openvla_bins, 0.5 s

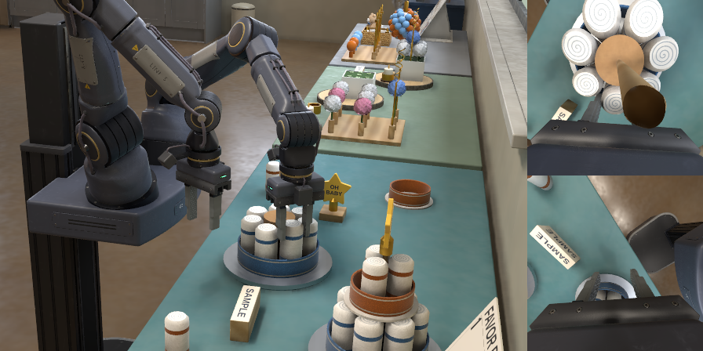R -122 86 1510, -3 93 36, -74 -27 62, 55. L 62 117 1562, -3 93 36, 91 -13 40, 45. Base. Camera 781, 3 -93 -36

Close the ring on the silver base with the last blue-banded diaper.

128 128 128 128 128 128 127 128 135 130 129 128 128 140 128 128 128
